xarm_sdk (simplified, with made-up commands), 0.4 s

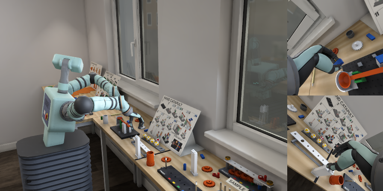R 418 -362 180, 1 1 -100, 100 -4 1, 31, tips 12 17 105, 18 61 105, 4 61 105. L 531 74 125, -4 -4 -100, -95 -31 5, 11, tips 13 -28 104, 18 -52 103, 4 -51 102. Base. Camera -231 -1771 816, 43 86 -27, 89 -46 -3
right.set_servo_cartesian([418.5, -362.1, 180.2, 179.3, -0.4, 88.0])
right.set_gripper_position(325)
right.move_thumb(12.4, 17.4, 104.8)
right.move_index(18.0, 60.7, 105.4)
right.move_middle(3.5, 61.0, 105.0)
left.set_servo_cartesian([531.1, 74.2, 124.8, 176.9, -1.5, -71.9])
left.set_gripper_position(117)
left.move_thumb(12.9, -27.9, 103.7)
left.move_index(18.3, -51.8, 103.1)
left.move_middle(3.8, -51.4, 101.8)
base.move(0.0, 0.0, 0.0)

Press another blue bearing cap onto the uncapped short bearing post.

right.set_servo_cartesian([407.8, -393.2, 163.4, 179.9, 0.0, 87.5])
right.set_gripper_position(329)
right.move_thumb(12.5, 17.3, 104.8)
right.move_middle(3.6, 61.6, 105.8)
left.set_servo_cartesian([488.6, -8.1, 127.8, 175.6, -2.1, -87.5])
left.set_gripper_position(0)
left.move_thumb(13.0, -41.6, 98.9)
left.move_index(18.6, -46.0, 100.9)
left.move_middle(3.3, -46.1, 99.2)
